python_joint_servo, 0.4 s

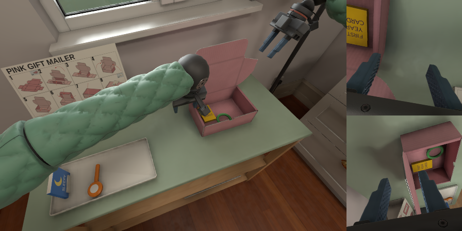R joints 96 42 -80 68 117 -93 -62, 943 -303 225, -6 49 -87, -100 -5 4, 40. L joints 106 31 -101 99 88 -79 70, 842 55 126, 26 0 -97, -4 100 -1, 66. Torso joints 453. Base. Camera 482 161 579, 59 -9 -80, -23 -97 -6
right.servo_j([1.672, 0.741, -1.393, 1.187, 2.034, -1.627, -1.086])
right.gripper.move(0.040)
left.servo_j([1.848, 0.548, -1.764, 1.720, 1.542, -1.383, 1.220])
left.gripper.move(0.066)
torso.move(0.453)
base.move(0.000, 0.000, 0.000)

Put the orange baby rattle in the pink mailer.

right.servo_j([1.672, 0.742, -1.392, 1.185, 2.034, -1.628, -1.088])
left.servo_j([1.863, 0.754, -1.786, 1.842, 1.529, -1.375, 1.109])
left.gripper.move(0.062)
